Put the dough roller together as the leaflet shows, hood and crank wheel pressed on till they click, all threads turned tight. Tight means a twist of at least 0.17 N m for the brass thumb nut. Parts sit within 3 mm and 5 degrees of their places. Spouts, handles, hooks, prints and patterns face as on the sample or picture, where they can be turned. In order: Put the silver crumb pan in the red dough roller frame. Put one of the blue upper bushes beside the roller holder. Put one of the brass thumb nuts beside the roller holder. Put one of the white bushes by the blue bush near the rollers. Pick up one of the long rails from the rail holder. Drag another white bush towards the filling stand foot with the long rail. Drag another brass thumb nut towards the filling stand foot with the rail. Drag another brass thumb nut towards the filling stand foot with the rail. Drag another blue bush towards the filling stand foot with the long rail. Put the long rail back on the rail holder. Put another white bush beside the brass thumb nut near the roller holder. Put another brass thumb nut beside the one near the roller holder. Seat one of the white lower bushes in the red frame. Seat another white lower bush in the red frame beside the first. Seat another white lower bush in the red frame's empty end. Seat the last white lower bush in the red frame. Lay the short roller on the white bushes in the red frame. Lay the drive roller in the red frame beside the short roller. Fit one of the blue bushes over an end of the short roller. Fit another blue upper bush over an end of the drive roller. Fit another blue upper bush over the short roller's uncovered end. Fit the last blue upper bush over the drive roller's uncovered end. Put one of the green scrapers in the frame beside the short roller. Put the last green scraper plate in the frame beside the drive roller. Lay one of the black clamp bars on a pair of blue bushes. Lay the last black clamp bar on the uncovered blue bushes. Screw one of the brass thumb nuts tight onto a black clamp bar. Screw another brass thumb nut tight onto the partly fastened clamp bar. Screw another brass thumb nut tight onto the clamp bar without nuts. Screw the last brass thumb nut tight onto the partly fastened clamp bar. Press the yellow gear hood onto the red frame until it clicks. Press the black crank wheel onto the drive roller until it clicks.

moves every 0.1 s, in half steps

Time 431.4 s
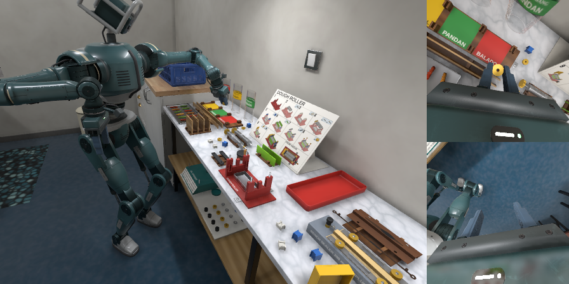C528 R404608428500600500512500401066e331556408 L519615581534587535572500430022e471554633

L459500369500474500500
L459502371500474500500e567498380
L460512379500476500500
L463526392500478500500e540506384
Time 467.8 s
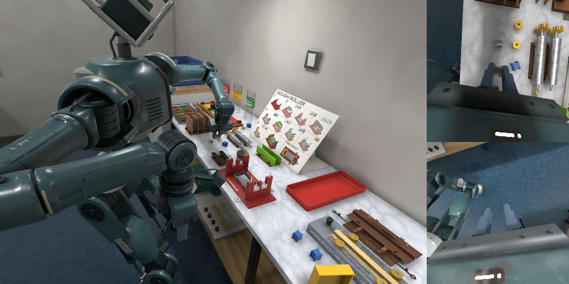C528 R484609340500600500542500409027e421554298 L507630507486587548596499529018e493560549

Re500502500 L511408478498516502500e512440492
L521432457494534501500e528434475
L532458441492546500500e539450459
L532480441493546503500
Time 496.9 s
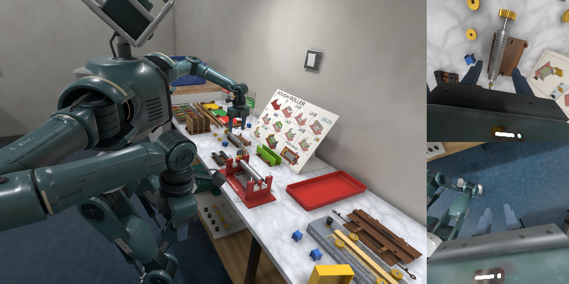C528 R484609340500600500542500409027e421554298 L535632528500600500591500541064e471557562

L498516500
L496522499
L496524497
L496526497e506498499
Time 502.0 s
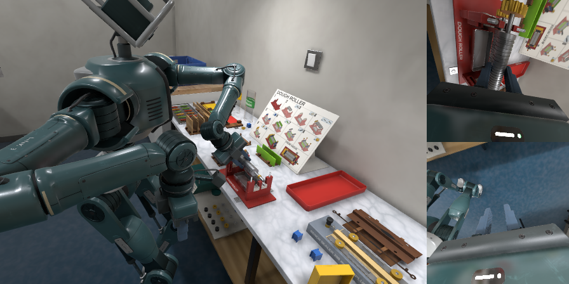C528 R484609340500600500542500409027e421555298 L535622434562574527567433530029e521551484

L504524501
L502538500
L500540498
L500534500
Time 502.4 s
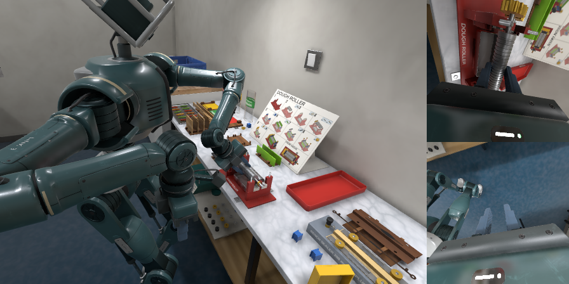C528 R484609340500600500542500409027e421555298 L535630434562574528567432530029e521555483

L500526500
L500520500
L500516500
L500508500
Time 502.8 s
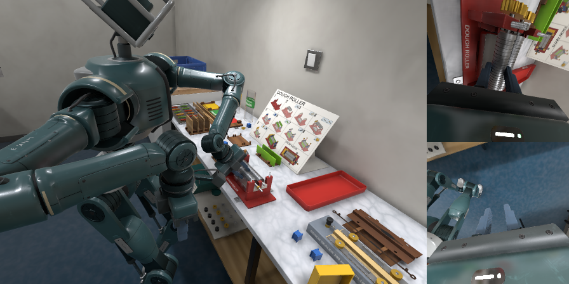C528 R484609340500600500542500409027e421555298 L536634434562574527567433530029e521558482

hold
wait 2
L498500500
L498502500
L500502500
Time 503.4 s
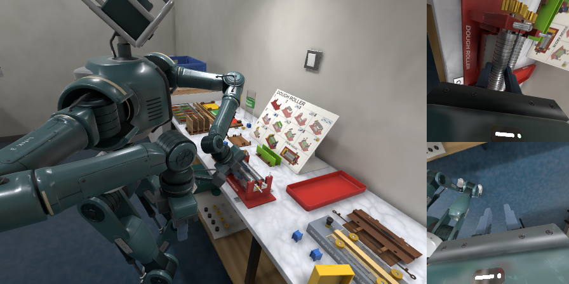C528 R484609340500600500542500409027e421555298 L535634434562574528567432530029e521559482

L500504500500500500510
L500502500498500500508
hold
L500500500500500500500
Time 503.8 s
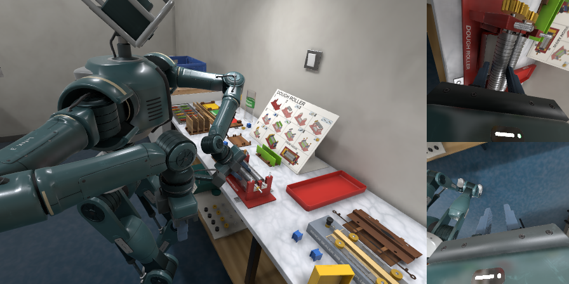C528 R484609340500600500542500409027e421555298 L535635434562574527567432530037e521559482

L498498500
L493490496
L481478492
L466458485
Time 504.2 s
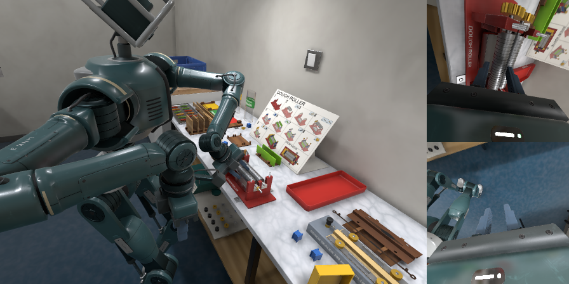C528 R484609340500600500542500409027e421555298 L533632433562574527567432530037e521558481

L457442481
L465438483e497450477
L477442491e495436483
L489452504500500502500e495436497
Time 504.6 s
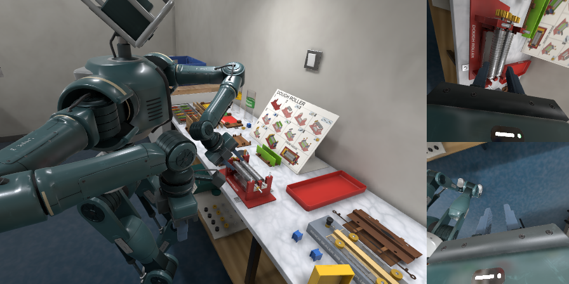C528 R484609340500600500542500409027e421555298 L526619430562574527567432530037e520549477

L494464519497498504496e496444518
L497474553492492511500e500458561
L497482587484488517500
L497492616479486522500
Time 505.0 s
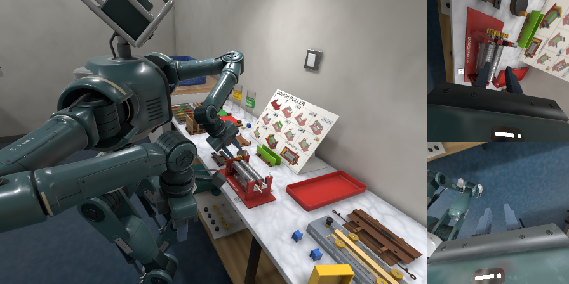C528 R484609340500600500542500409027e421555298 L525614443553581524571442539033e520540490

L494500631479484524500
L492504639478482526500
L492504641478480528500e408504692
L492504641480480529500
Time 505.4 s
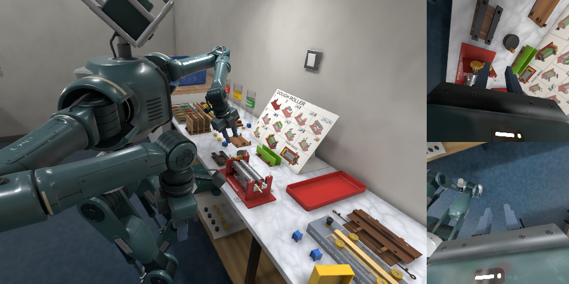C528 R484609340500600500542500409027e421555298 L524615472533593515574464556033e508540530

L492502641482480529500
L492502641482480529500
L492504639484480529500
L492514631484480527500
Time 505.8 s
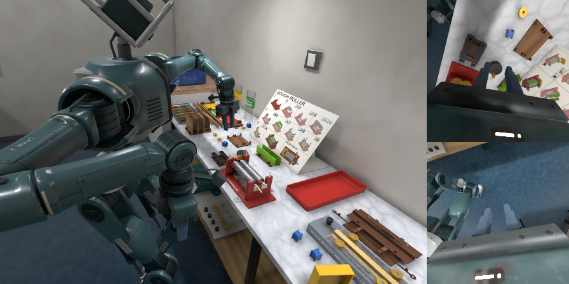C528 R484609340500600500542500409027e421555298 L522615501511599506570488570033e478547558

L493524615487482524500
L493538582492488517500
L497548546496494509500
L500552518
